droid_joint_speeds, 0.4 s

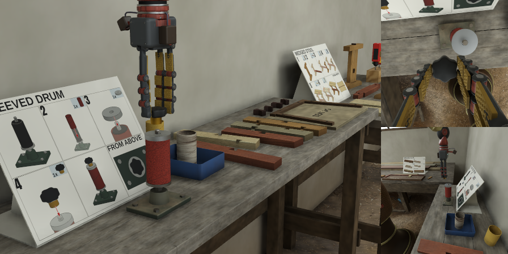R joints -30 29 24 76 1 50 -155, 605 333 248, 0 1 -100, 8 -100 -1, 44. Torso joints 311. Camera -155 1088 475, 64 -73 -25, -75 -66 -1

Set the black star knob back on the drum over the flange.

[0.16, 0.11, -0.01, -0.09, -0.01, -0.01, -0.28, 0.76, 0.000]
